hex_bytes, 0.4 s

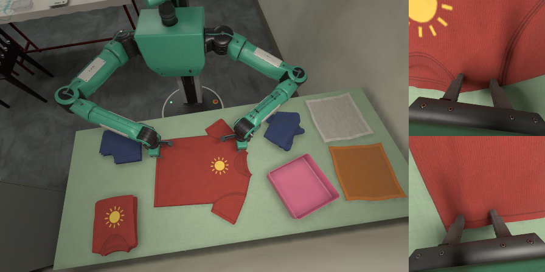R -303 933 327, 0 100 0, 6 0 -100, 51. L 124 933 353, -1 100 0, -6 0 100, 52. Base. Camera 947, -6 91 40, 100 6 0

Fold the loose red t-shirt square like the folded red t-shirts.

8007FF8007F07FF7FF969806808801806806800948800800800
